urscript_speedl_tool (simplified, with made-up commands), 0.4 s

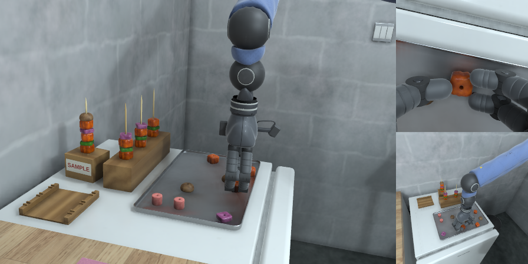R 113 400 846, 0 100 0, -11 0 -99, 19, tips 0 -23 159, 15 18 160, -15 19 160. Base. Camera 419, 2 31 95, 100 -6 0

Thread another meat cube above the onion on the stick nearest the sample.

speedl(in_tool([-0.007, 0.001, -0.081, 0.00, 0.00, 0.00]), a=5)
rq_move(249)
set_thumb([0.000, 0.005, 0.000])
set_index([0.000, -0.003, -0.001])
set_middle([0.000, -0.002, -0.002])
set_base([0.000, 0.000, 0.000])
